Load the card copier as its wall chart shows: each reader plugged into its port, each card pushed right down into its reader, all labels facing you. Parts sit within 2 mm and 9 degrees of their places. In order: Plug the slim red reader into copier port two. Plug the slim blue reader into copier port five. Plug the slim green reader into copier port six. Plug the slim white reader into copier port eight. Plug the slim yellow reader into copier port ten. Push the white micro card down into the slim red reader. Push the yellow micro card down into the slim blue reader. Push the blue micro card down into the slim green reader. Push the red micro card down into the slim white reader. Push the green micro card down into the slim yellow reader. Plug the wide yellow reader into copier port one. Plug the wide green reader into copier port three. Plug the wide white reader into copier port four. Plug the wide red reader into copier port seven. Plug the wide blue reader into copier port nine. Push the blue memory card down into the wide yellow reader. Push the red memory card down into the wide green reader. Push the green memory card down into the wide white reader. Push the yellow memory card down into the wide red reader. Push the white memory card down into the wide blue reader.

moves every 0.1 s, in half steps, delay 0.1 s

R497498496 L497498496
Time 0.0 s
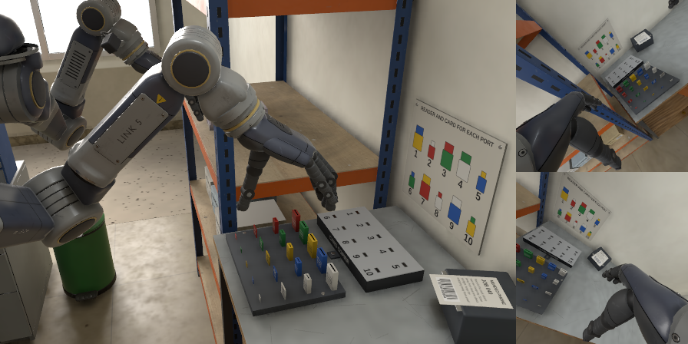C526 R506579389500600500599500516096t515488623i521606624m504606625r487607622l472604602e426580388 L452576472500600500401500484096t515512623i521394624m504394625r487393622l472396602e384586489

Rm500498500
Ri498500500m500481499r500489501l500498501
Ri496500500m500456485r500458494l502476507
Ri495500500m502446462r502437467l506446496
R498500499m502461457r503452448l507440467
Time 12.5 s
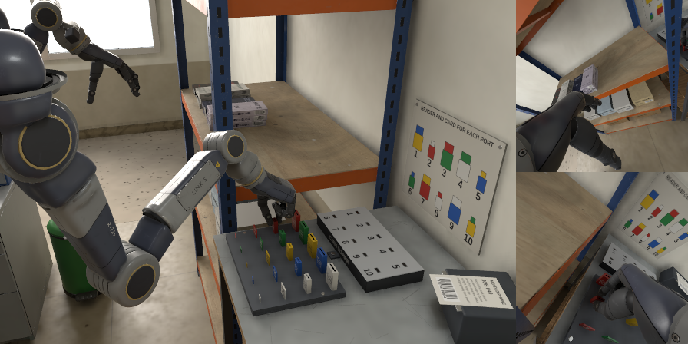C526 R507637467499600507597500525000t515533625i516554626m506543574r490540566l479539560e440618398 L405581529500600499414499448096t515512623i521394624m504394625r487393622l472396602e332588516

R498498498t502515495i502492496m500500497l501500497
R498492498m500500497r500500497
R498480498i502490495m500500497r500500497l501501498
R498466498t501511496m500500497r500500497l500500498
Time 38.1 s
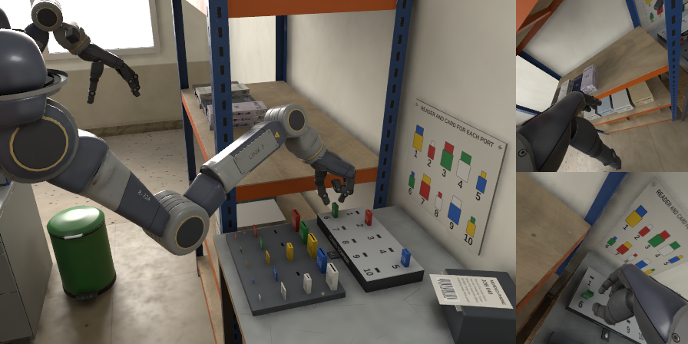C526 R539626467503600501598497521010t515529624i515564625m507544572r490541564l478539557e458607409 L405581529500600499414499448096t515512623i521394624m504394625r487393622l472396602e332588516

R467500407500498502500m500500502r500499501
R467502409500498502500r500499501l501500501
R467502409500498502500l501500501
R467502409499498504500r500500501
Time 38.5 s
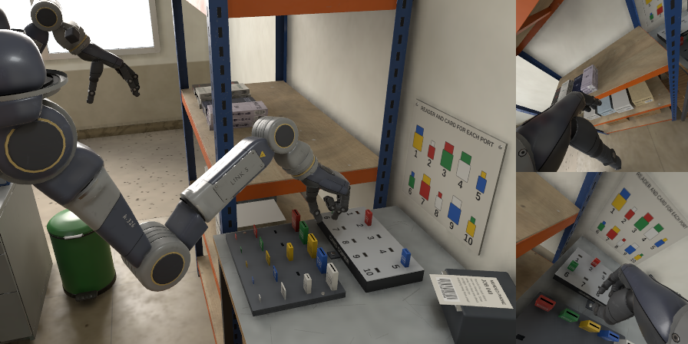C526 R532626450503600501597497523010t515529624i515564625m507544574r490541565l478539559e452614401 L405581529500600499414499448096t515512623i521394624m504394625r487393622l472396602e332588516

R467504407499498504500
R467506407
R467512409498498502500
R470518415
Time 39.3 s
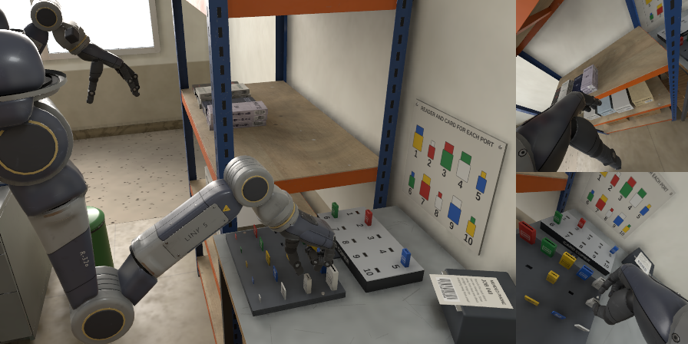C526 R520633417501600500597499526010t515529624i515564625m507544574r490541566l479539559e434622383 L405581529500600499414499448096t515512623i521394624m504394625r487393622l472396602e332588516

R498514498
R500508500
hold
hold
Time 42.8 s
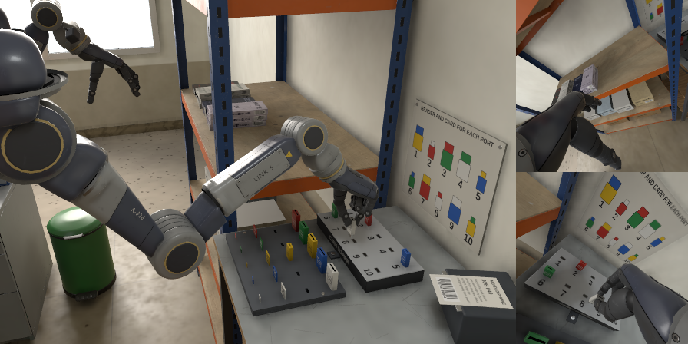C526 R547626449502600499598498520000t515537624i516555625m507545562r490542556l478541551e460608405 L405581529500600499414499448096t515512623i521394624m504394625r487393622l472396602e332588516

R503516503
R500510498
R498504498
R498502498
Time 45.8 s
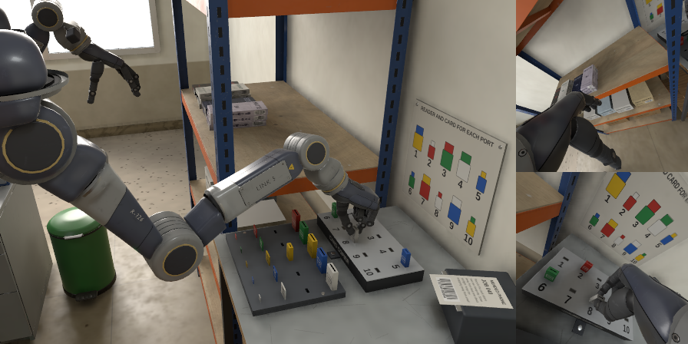C526 R549634451504600501598496519000t515537624i516555625m507545562r490543556l478541551e459609404 L405581529500600499414499448096t515512623i521394624m504394625r487393622l472396602e332588516

hold
R498496498t501512496i502488496
R498498498t500501500i500499500
Rt500499500i500501500
Rt500498500i500502500
Rt500497499i499503499
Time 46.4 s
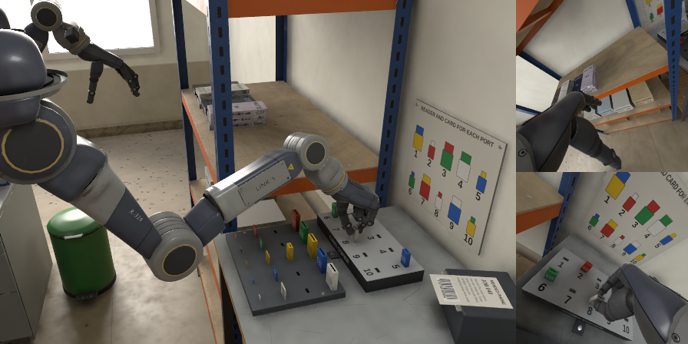C526 R549633451505600502598495519001t515535624i516556626m507545562r490543556l478541551e459609404 L405581529500600499414499448096t515512623i521394624m504394625r487393622l472396602e332588516

R498498498t500494500i499507500m500500502r500499502l500499501
R498492498t500496500m500497504r500500504l501497503
R498484498m500500505r500499504l501498505
R497474497m500500504l501500503
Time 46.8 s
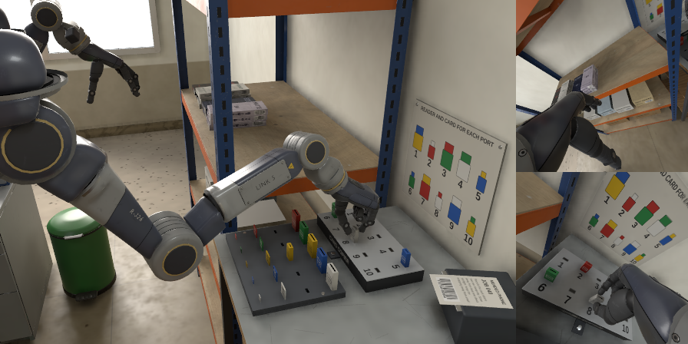C526 R549633451504600501598495519008t514530624i515563626m507544565r490542558l478540553e459609404 L405581529500600499414499448096t515512623i521394624m504394625r487393622l472396602e332588516

R489468495m499502505r501497504l500500502
R460474487500498502500m499500506l501499502
R431484479500496502500r500498503l500500502
R410494472499496504500m500499503r500500502l500500502
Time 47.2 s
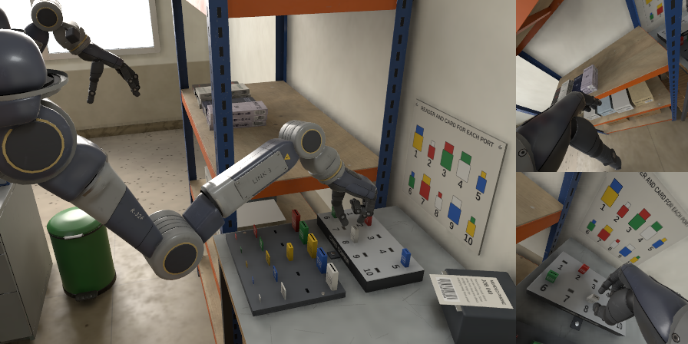C526 R545627450504600502598496520010t515530624i515564626m506544571r490540563l479539556e458610404 L405581529500600499414499448096t515512623i521394624m504394625r487393622l472396602e332588516

R400502470499496504500
R398510471497494503500r500501501l501500502
R402518472497494505500r500501501
R431532479
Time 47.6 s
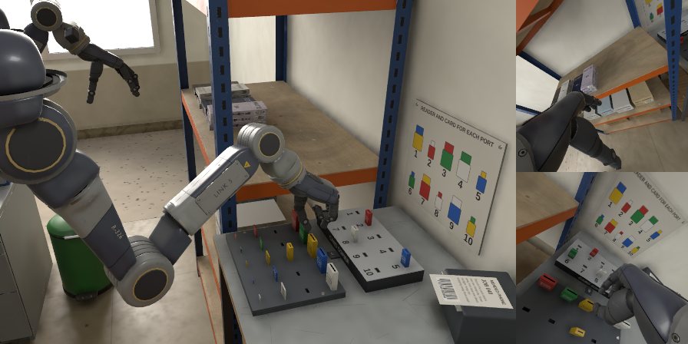C526 R524627444502600501597497523009t515530624i515564626m506543574r490540565l479539559e445618396 L405581529500600499414499448096t515512623i521394624m504394625r487393622l472396602e332588516

R462542487499498504500
R483538492500498502500
R495528495
R498518498
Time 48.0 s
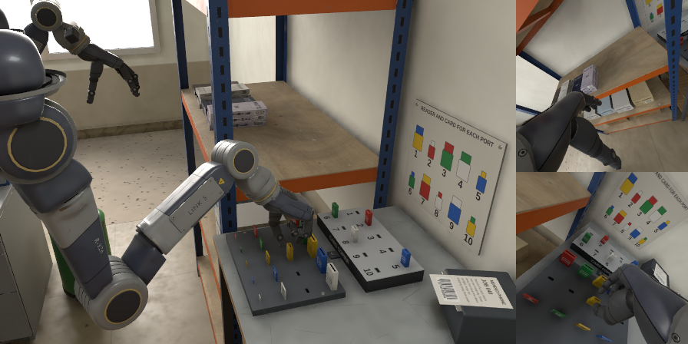C526 R513635442500600500597500525009t515530624i515564626m506543574r490540566l479539560e436621388 L405581529500600499414499448096t515512623i521394624m504394625r487393622l472396602e332588516

R498510498
hold
hold
hold
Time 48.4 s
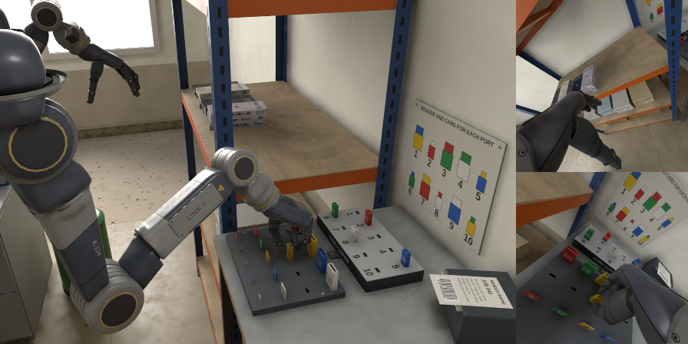C526 R513637442500600500597500525009t515530624i515564626m506543574r490540566l479539560e436621388 L405581529500600499414499448096t515512623i521394624m504394625r487393622l472396602e332588516

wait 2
Rt501503501i501494500
hold
Rt500504500i500493499
Rt500505500i500494500
Rt500505500i501495500
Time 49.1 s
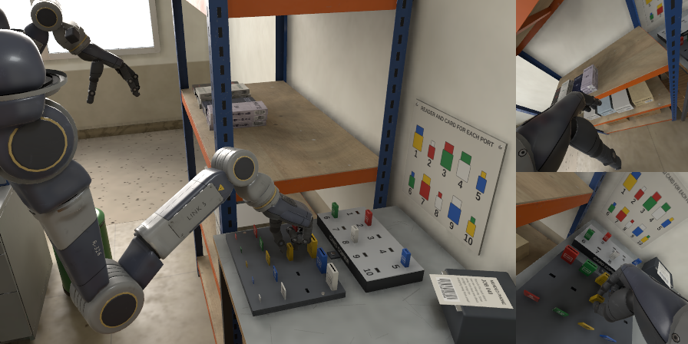C526 R513637442500600500597500525002t515533624i516557625m506543574r490540566l479539560e436621388 L405581529500600499414499448096t515512623i521394624m504394625r487393622l472396602e332588516

Rt500505500i500497500
Rt500504499i501495498
Rt501507497i502490496m500500498r500500498l500501498
Rt501511496i502487495m500500497r500500497l500500497
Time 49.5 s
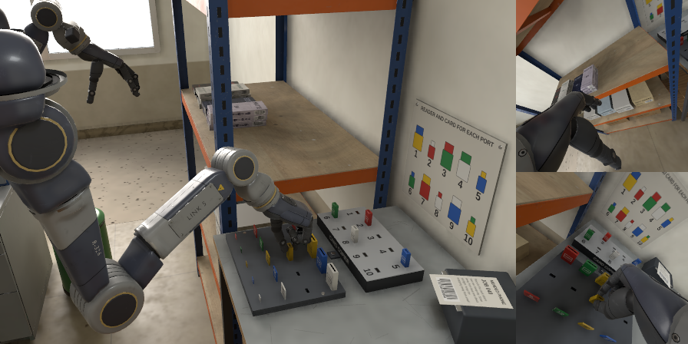C526 R513637442500600500597500525000t515535625i516555626m506543574r490540566l479539560e436621388 L405581529500600499414499448096t515512623i521394624m504394625r487393622l472396602e332588516

Rt501512496i502489496m500500497l501500497
R498496498i502488496m500500497r500500497l501500497
R498490498m500500497r499500497
R500482498m500500497l500500498
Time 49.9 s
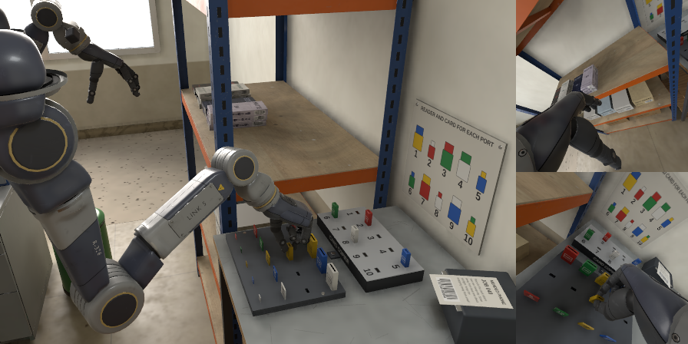C526 R513637442500600500597500525000t515536624i517555626m506543570r491540562l480539556e436621388 L405581529500600499414499448096t515512623i521394624m504394625r487393622l472396602e332588516

R500472498m500500497r500500497l500500498
R501458496
R505440495500502500500t502512496m500500497r500501497l500501498
R523436489
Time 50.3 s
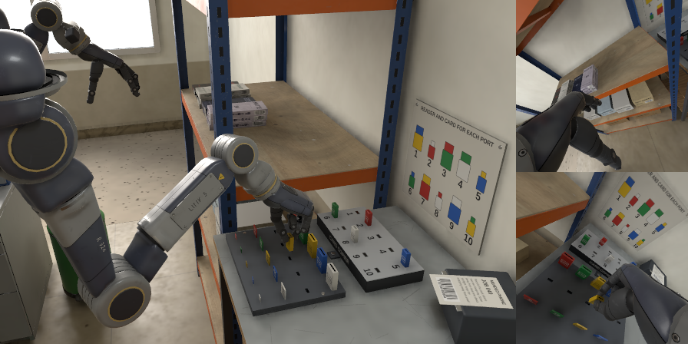C526 R514629441500600500597500525000t515535624i517554626m506544567r490540559l479539553e438621390 L405581529500600499414499448096t515512623i521394624m504394625r487393622l472396602e332588516

R547444480500502500500
R566462472500504498500m500501498r500501499l500501499
R577486468
R583506467500502498500
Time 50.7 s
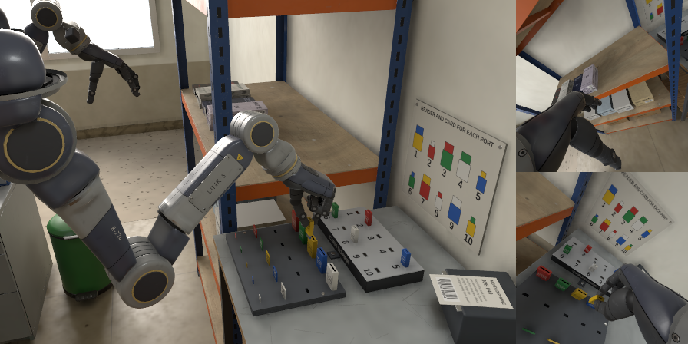C526 R525619437501600500597499523000t515536624i517554626m506544564r490541557l478541552e447617397 L405581529500600499414499448096t515512623i521394624m504394625r487393622l472396602e332588516

R583516467500504498500r499501499l500501499
R581522467
R581524467501502496500
R572526471501502496500
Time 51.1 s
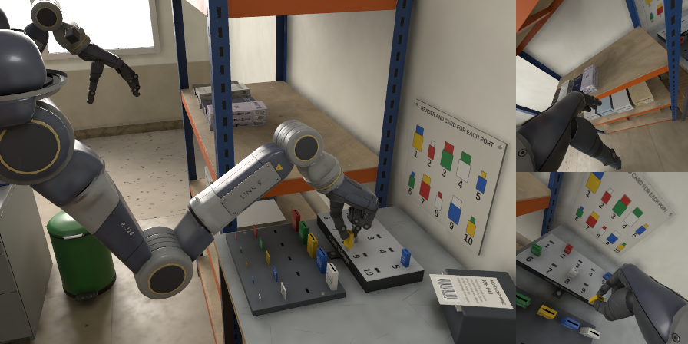C526 R544623430501600500598499521000t515536624i517554626m506545563r490542556l478542551e456613398 L405581529500600499414499448096t515512623i521394624m504394625r487393622l472396602e332588516

R556524478500502498500
R536520483500502498500
R519518490
R505516497
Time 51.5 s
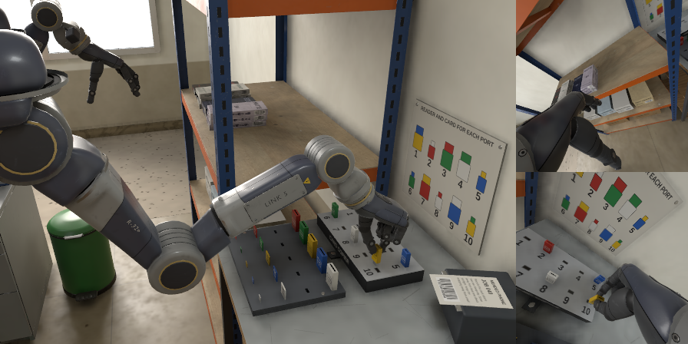C526 R555628426502600500598498520000t515536624i517554626m506545563r490542556l478542551e462610397 L405581529500600499414499448096t515512623i521394624m504394625r487393622l472396602e332588516

R500510498
R498504498t503512496r500501500
R498502498
hold
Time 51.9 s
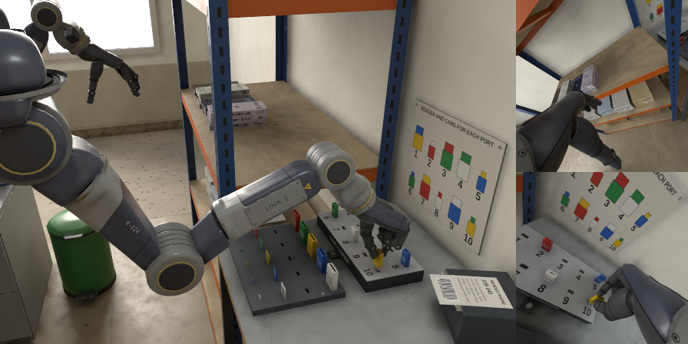C526 R555630426503600500598497520000t515536624i517555626m506545563r490543556l478542551e461611397 L405581529500600499414499448096t515512623i521394624m504394625r487393622l472396602e332588516

hold
hold
hold
R500500498502502498500
R501502496505502497500
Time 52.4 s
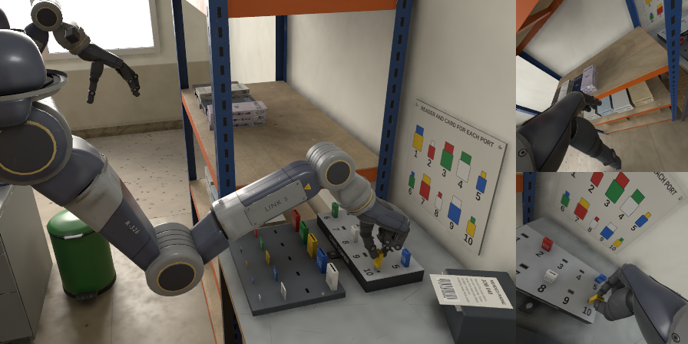C526 R555630426503600500598497520000t516536624i517555626m506545563r490543556l478542551e461611397 L405581529500600499414499448096t515512623i521394624m504394625r487393622l472396602e332588516

R501504496
R498508498
R498510498
R498508498
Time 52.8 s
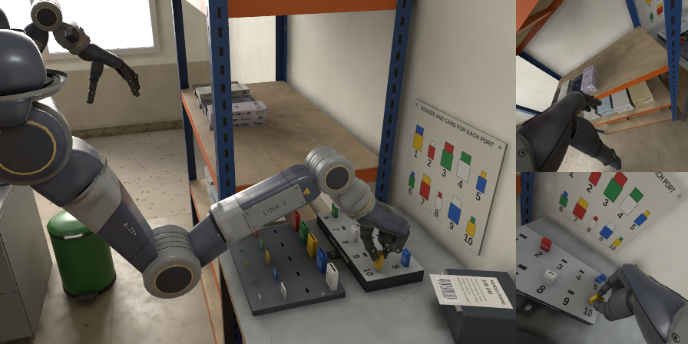C526 R556632426504600502598496519000t516536624i517555626m506545563r490543556l478542551e460612396 L405581529500600500414499448096t515512623i521394624m504394625r487393622l472396602e332588516

R498504498
hold
hold
R498510498t503514495i502486494
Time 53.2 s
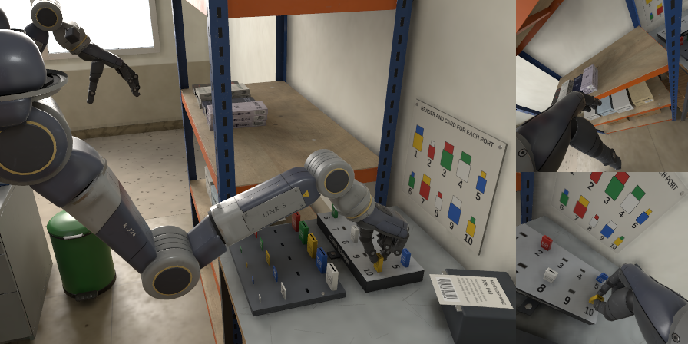C526 R556633426504600502598496519000t516536624i517555626m506545563r490543556l478542551e460612396 L405581529500600499414499448096t515512623i521394624m504394625r487393622l472396602e332588516

R498522498t504522492i504478490l500500501
R498526498t504524490i504477489
R498530498
Rl501500500
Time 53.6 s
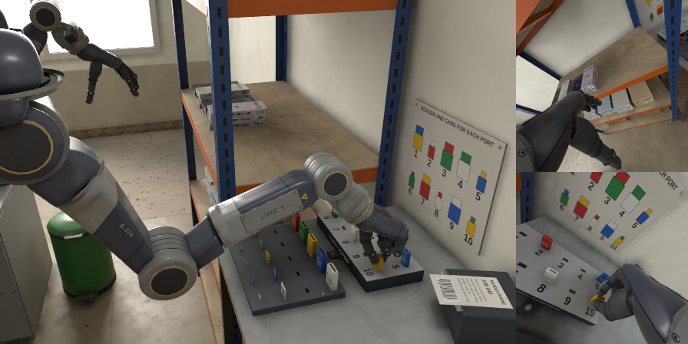C526 R556634426506600503598494519000t515536624i516554625m506545563r490543556l478542551e459612396 L404581529500600500414500448096t515512623i521394624m504394625r487393622l472396602e332588516

Rt502523491i504477489
R498516498
R498504498
R498498498
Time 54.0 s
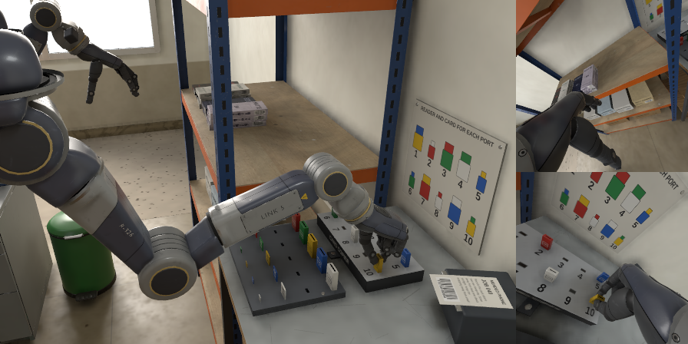C526 R556634426505600502598495519000t515536624i517554625m506545563r490543556l478542551e459612396 L404581529500600499414500448096t515512623i521394624m504394625r487393622l472396602e332588516

R498494498
R498494498
R498494498
hold
hold
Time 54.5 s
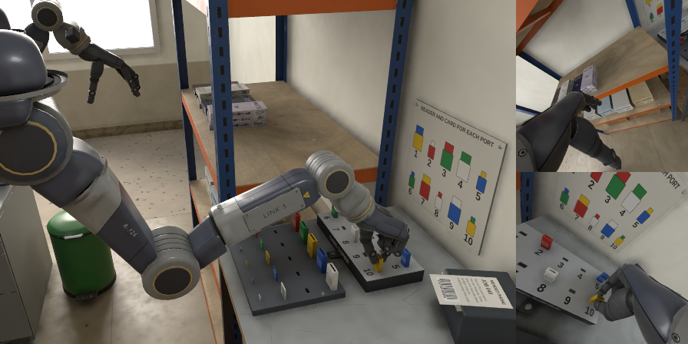C526 R556633426504600502598496519000t515536624i517554625m506545563r490543556l478542551e460612396 L405581529500600499414499448096t515512623i521394624m504394625r487393622l472396602e332588516

R498496498t502518493i503482492
R498498498t501506498i501494498
Rt500499500i501501500
Rt500498500i500502500
Rt500497500i500503500
R498496498t500496500i500504500
R498492498t500495500i499508500m500500502r500498503l501498502
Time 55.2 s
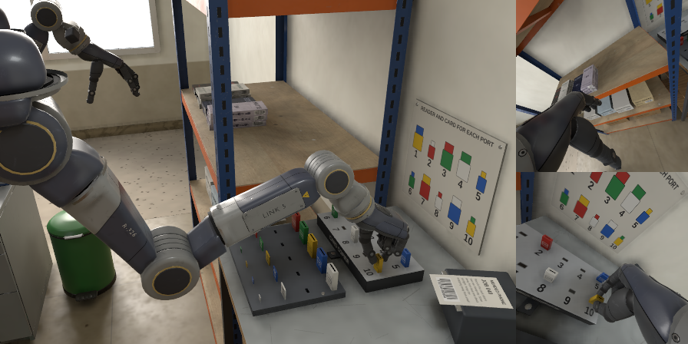C526 R556633426504600502598496519004t515533624i517557626m506545563r490543556l478542551e460612396 L405581529500600500414499448096t515512623i521394624m504394625r487393622l472396602e332588516

R498486498t500498500m500499507r500499503l500499503
R497476497t500499500i499504500m500499505r500498506l500498505
R489468495r500499504l500499504
R459474489m500499504
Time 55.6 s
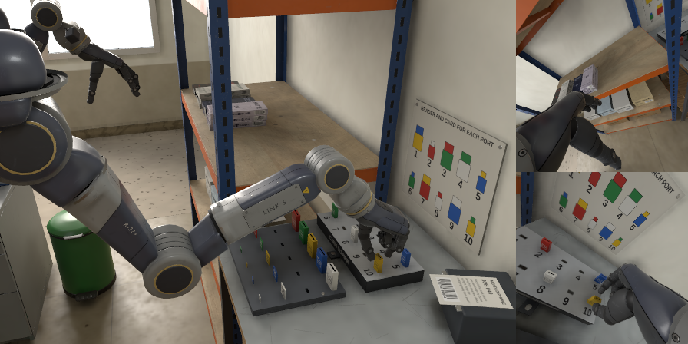C526 R555630425504600502598496519010t515529624i516564626m506544569r490541560l478540554e460611396 L405581529500600499414499448096t515512623i521394624m504394625r487393622l472396602e332588516

R429488480500498502500r500500502l501500502
R408498473500496502500r500500502
R398502469500496502500m500501502r500500502l500500502
R396506469499496504500r500500502
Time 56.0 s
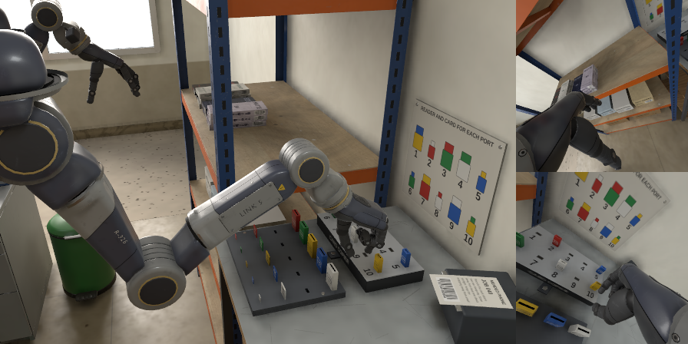C526 R542626422504600502598496520010t515529624i516564626m506542572r490541564l479539558e452616393 L405581529500600499414499448096t515512623i521394624m504394625r487393622l472396602e332588516

R396510471m500501502l500500501
R396514471499496504500
R396516471497496503500
R398522471497496503500
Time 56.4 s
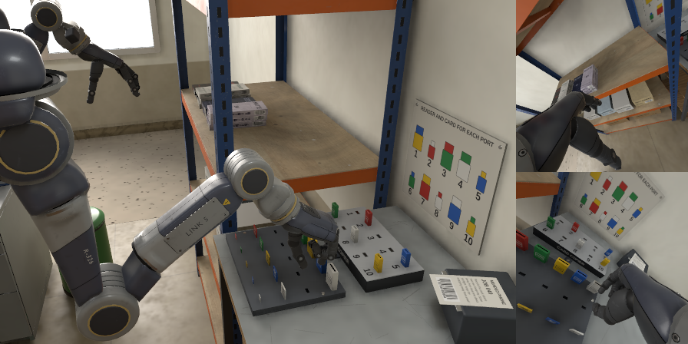C526 R516629415502600501597497523010t515529624i516564626m506544574r490541566l478539559e429623380 L405581529500600499414499448096t515512623i521394624m504394625r487393622l472396602e332588516

R406530473499496504500
R431542479
R460548487
R483540494500498502500
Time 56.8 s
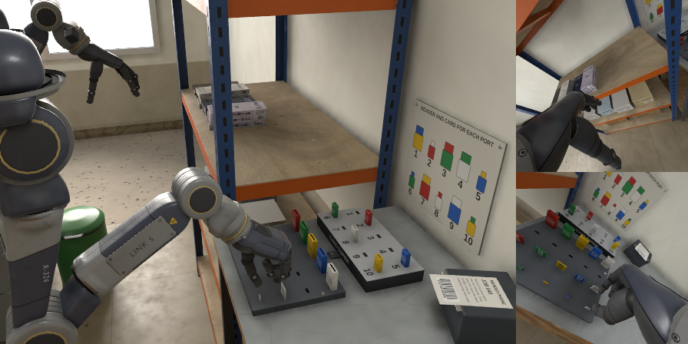C526 R499635411501600500597499525010t515529624i516564626m506544574r490541566l478539559e415622370 L405581529500600499414499448096t515512623i521394624m504394625r487393622l472396602e332588516

R495528497
R500518498
R500508498
R498502498
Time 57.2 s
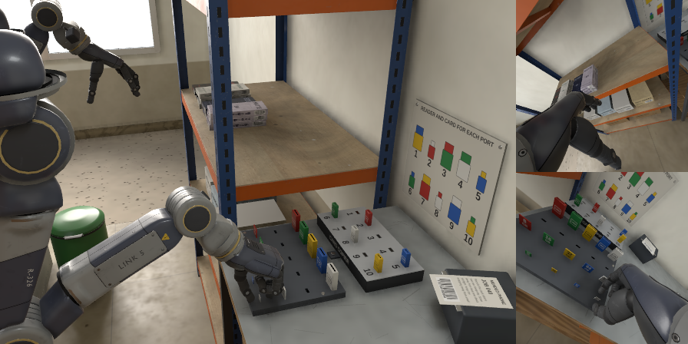C526 R497642410500600500597500526010t515529624i516564626m506544574r490541566l478539559e410621366 L405581529500600499414499448096t515512623i521394624m504394625r487393622l472396602e332588516

Ri499500500
hold
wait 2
Rt500505500i501494500
hold
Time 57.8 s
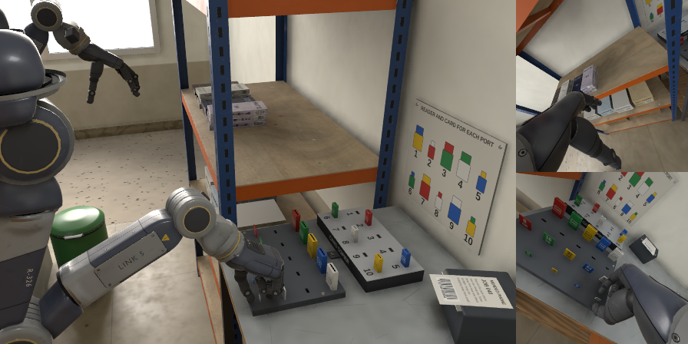C526 R497642410501600500597499526010t515529624i515564626m506544574r490541566l478539559e410621366 L405581529500600499414499448096t515512623i521394624m504394625r487393622l472396602e332588516

Rt500505500i501493500
Rt500504500i501493500
Rt500504500i501493500
Rt500504500i501492499
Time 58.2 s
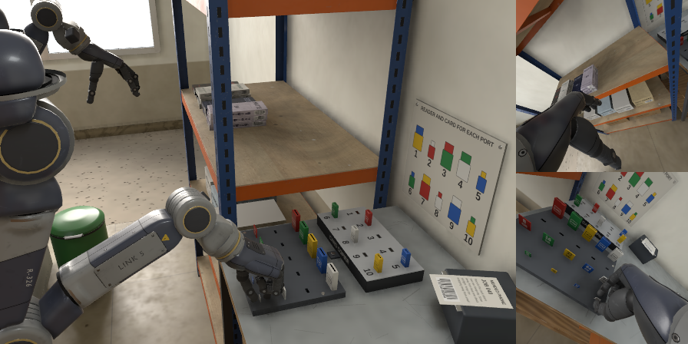C526 R497642410501600500597499526000t515536624i516557627m506544574r490541566l478539559e410621366 L405581529500600499414499448096t515512623i521394624m504394625r487393622l472396602e332588516

Rt500504500
Rt500504500
R498498498t500501499i501496499
R500492498t500505498i501492497m500500498r500500499l501500499
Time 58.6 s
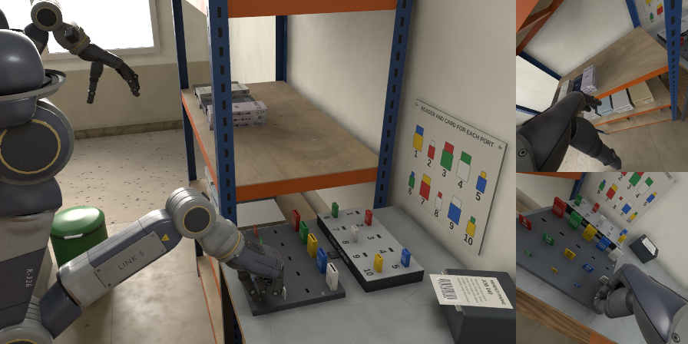C526 R497642410500600500597500526000t515539625i517552626m506544574r490541566l478539559e410621366 L405581529500600499414499448096t515512623i521394624m504394625r487393622l472396602e332588516

R502482500t501509496i502487495m500500497r500500497l501500497
R503470503t501511496m500500497
R517462514500502500500t501511496m500500497r500500497l501500497
R536460531500502498500m500500497r500500497
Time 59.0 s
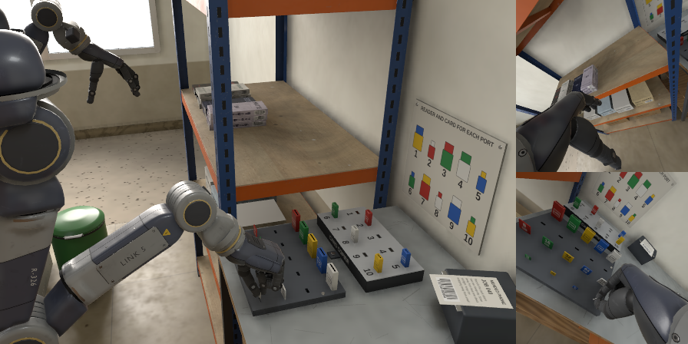C526 R498638411500600500597500526000t515539624i517550625m506544572r490541563l479539557e412621368 L405581529500600499414499448096t515512623i521394624m504394625r487393622l472396602e332588516

R553464549500502498500m500500497l500500498
R565468559500504498500m500500497r500500497l500500498
R572472565500504498500
R573476567503504497500m500500497r500501497l500501498
